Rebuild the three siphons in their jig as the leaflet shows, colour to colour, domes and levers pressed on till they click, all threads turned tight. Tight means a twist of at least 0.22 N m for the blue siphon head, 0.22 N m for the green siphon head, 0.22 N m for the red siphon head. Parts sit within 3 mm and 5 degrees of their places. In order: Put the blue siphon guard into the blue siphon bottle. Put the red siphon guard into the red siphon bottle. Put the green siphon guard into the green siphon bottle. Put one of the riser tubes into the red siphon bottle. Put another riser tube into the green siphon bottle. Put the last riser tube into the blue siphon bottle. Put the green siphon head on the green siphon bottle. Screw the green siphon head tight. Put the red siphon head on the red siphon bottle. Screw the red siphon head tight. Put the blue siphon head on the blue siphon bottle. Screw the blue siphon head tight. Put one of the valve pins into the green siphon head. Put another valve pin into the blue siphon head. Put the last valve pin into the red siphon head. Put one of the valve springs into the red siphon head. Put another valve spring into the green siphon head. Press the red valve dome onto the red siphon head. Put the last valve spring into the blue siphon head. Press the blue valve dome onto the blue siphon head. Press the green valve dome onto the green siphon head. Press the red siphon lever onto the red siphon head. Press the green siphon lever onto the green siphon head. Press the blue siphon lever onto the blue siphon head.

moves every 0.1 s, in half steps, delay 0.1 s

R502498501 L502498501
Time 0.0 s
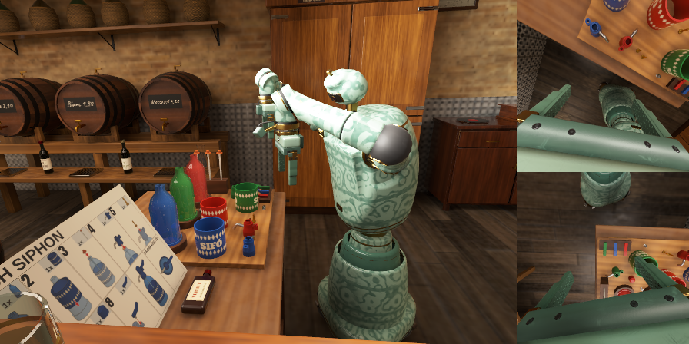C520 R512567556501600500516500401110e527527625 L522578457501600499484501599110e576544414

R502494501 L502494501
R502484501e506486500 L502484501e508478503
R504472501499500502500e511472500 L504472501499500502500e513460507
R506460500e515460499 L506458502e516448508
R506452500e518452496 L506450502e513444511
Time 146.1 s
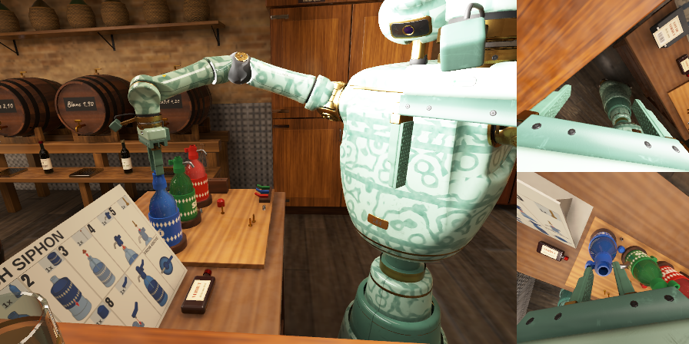C520 R430569451501600501435500576036e489499489 L551535318501600499445501583110e622493313

R502498501500392500500
R502500501500392500500
R502500501500390500500
R500498500501390498500
R499498502501392498500
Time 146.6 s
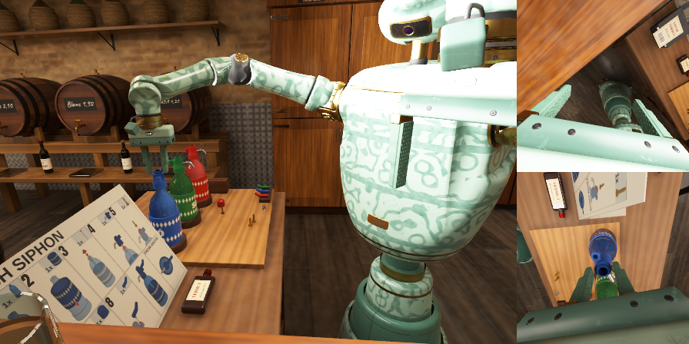C520 R430569451501600501401501486036e489500490 L551535318501600499445501583110e622493313

R500500500498392499500e499508508
R502500501498390499500
R501500503500390500500
R502498501500398500465
R500498500500436500500
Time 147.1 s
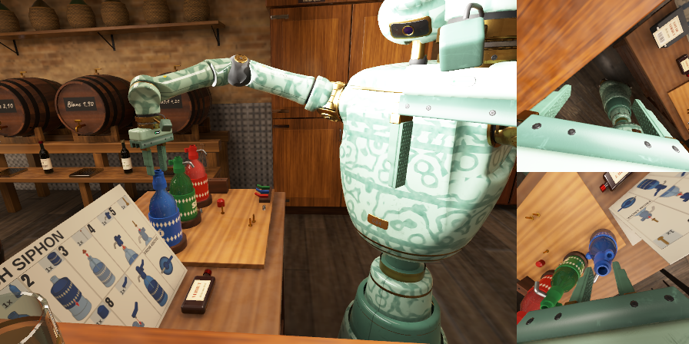C520 R430569451501600501458501409034e489501490 L551535318501600499445501583110e622493313

R500498500500476500500
hold
R502498501500508500500
R502500501500544500500
R502500501500584500500e497504501
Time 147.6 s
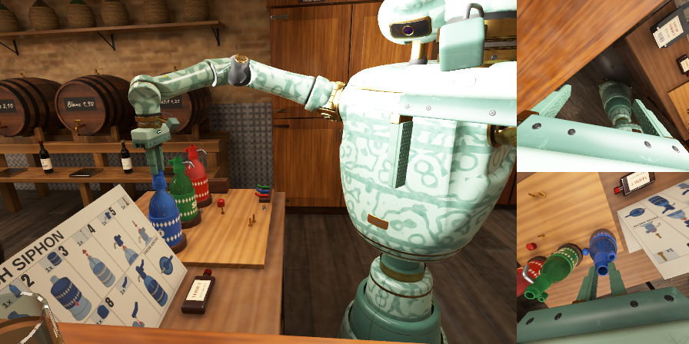C520 R430569452501600500470501404020e489501490 L551535318501600499445501583110e622493313

R502500501500604500500
R500500500500608500500
R500500500500608500500
R500500500500608500500
R500500500500608500500
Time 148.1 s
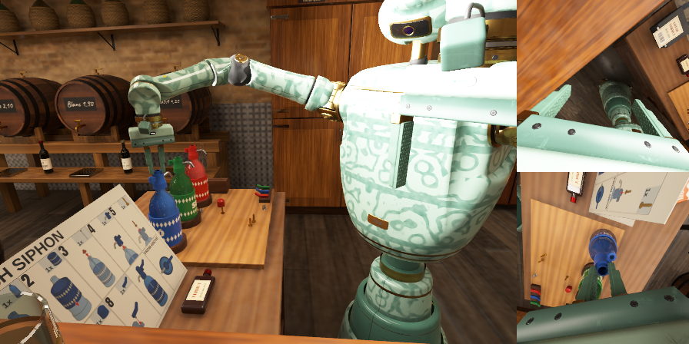C520 R430569451501600500405501468020e489501490 L551535318501600499445501583110e622493313

R500500500500608500500e498502499
R500500500500608500500
R502500501500610500500
R502500501500610500500
R500500500500608500500
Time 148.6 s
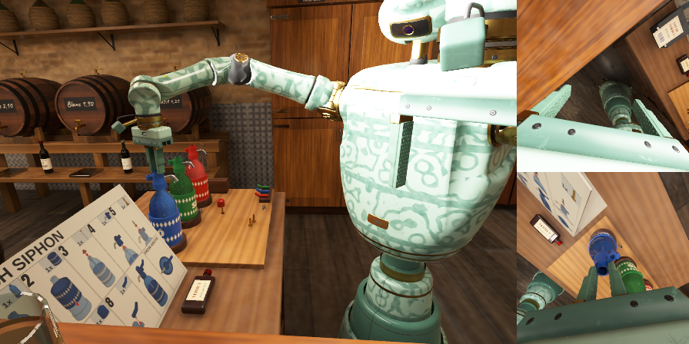C520 R430569451501600501422500562020e489500490 L551535318501600499445501583110e622493313

R500500500500608500500e497502497
R500500500500608500500
R500500500500608500500
R500500500500608500500
R500500500502608501500
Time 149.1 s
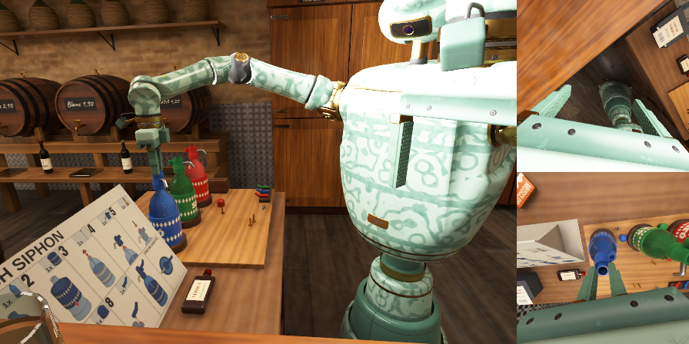C520 R430570451501600501508499600020e489500489 L551535318501600499445501583110e622493313

R500500500500608500500e499500497
R502500501500610500500
R502500501500610500500
R500500500500608500500
R500500500502608501500
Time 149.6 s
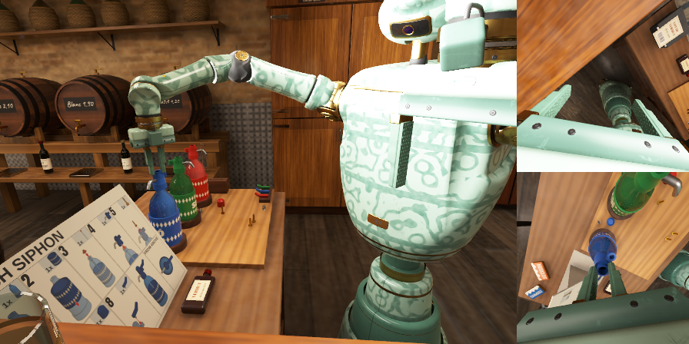C520 R430570451501600500588499547020e490499488 L551535318501600499445501583110e622493313

R500500500502608501500e501500498
R500500500500608500500
R500500500500608500500
R500500500500608500500
R500500500500610500500
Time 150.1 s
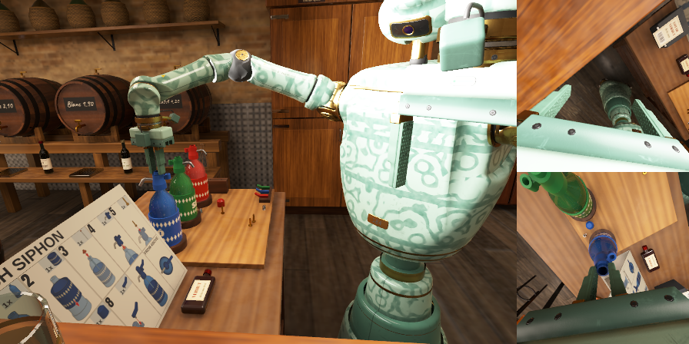C520 R430570451501600501588499453020e490498486 L551535318501600499445501583110e622493313

R500500500499602502500
R500500500499564502500
R502500501500524500500
hold
hold
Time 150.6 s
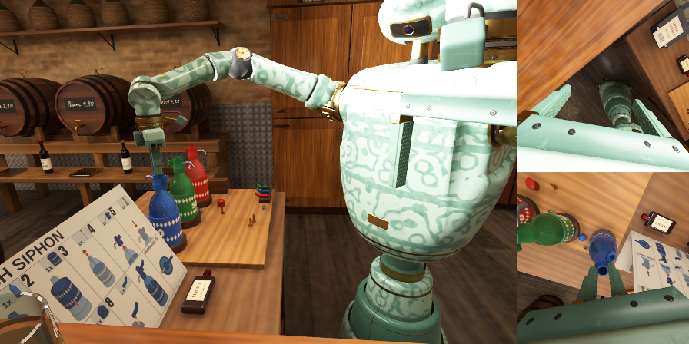C520 R430570451501600501547500412020e491496485 L551535318501600499445501583110e622493313

R500500500500500500515
hold
hold
hold
R502498501500492500500
R502498501500456500500
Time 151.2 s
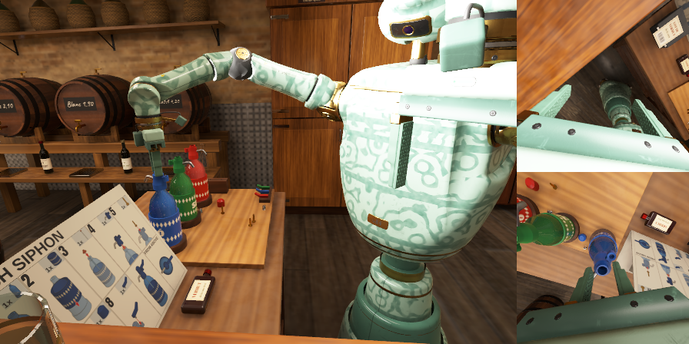C520 R429570451501600501547500412035e490496485 L551535318501600499444501583110e622493313

R502498501500416500500
R502498501500396500500e497508509
R500500500500392500500
R500500500500392500500
R500498500500392500500
